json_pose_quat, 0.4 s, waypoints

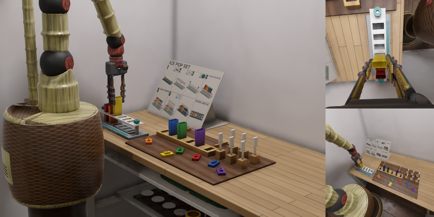R 370 273 147, 0 0 -100, -98 -20 0, 42. Base. Camera -406 -1923 767, 40 87 -28, 91 -42 0
{"arm": {"position": [0.370, 0.273, 0.147], "rotation": [0.001, 0.775, -0.632, 0.002], "gripper": 0.042}, "base": [0.000, 0.000, 0.000]}

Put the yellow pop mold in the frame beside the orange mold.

{"arm": {"position": [0.371, 0.273, 0.143], "gripper": 0.035}}
